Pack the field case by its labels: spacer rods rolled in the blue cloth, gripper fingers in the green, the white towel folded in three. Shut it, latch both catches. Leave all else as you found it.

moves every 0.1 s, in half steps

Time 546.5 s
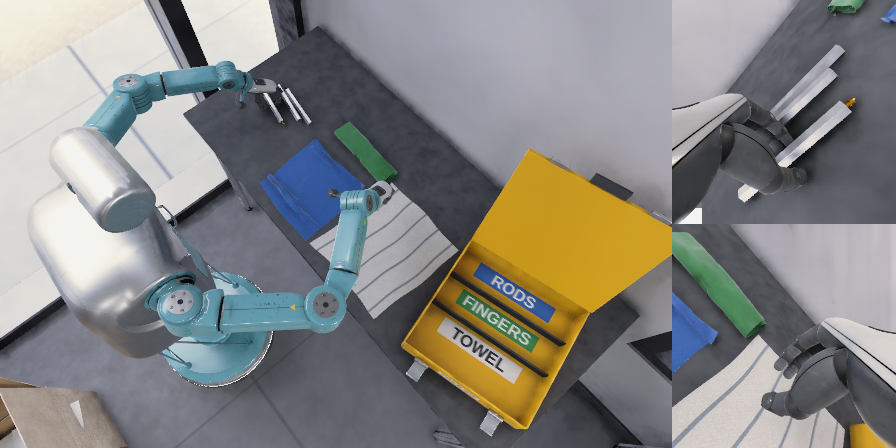C567 R515808398500600500568499573030t515524625i521569625m504569625e480755309 L426830507500600500412500453031t515475625i521430626m504429626e338767472

Lt500494500i500503500
Lt500494500i500499500
Lt500493500
Lt500493499
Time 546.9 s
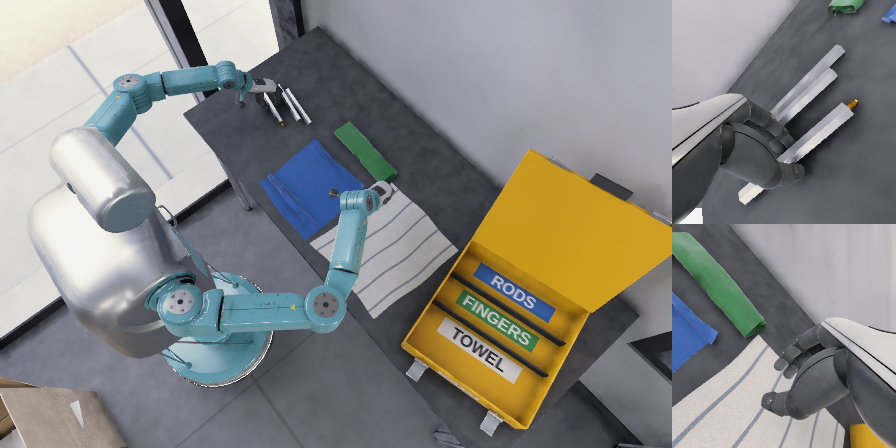C567 R515808398500600500568499573030t515524625i521569625m504569625e480755309 L426830507500600500412500453025t515470625i521433626m504427626e338767472

Lt500493499
Lt500497499i500502500m500501500
Lt501493498i500505499m500503499
Lt501488496i499509498m500505499
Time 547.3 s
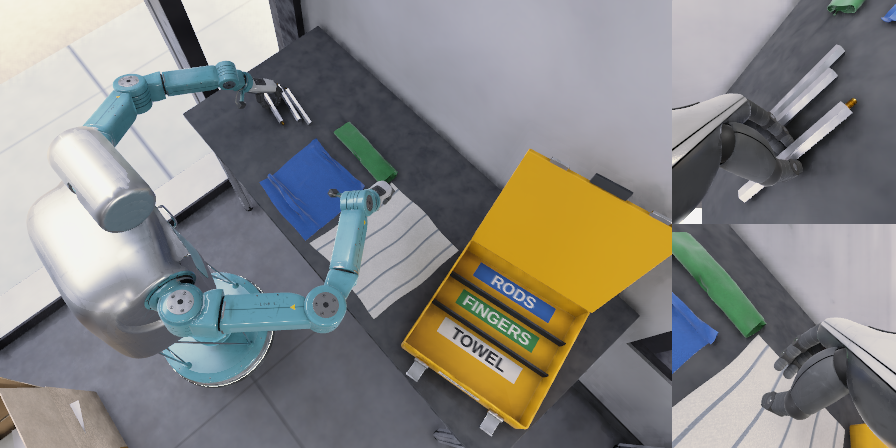C567 R515808398500600500568499573030t515524625i521569625m504569625e480755309 L426830507500600500412500453019t515465625i521432626m504428625e338767472

Lt502484494i499511497m500505498
Lt501486495
Lt502486495i500512497m500503499
L500500500
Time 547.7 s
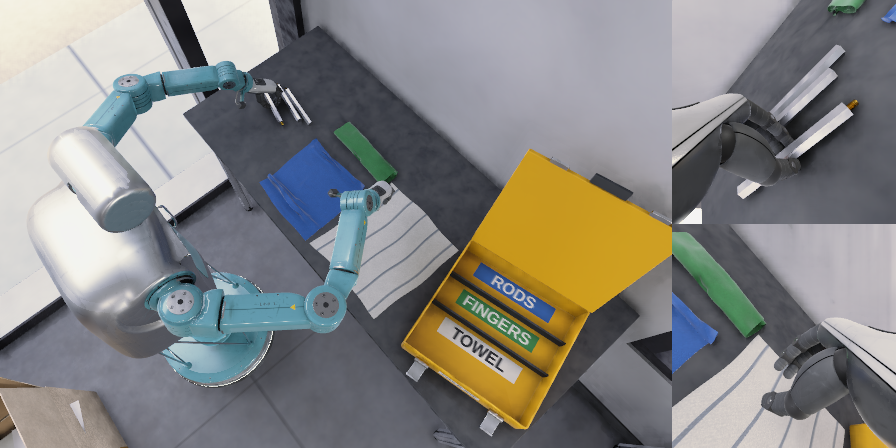C567 R515808398500600500568499573030t515524625i521569625m504569625e480755309 L426830507500600500412500453015t515462624i521433626m504431624e338768472

L500490498
L502474496
L507456488
L509446479500498500500
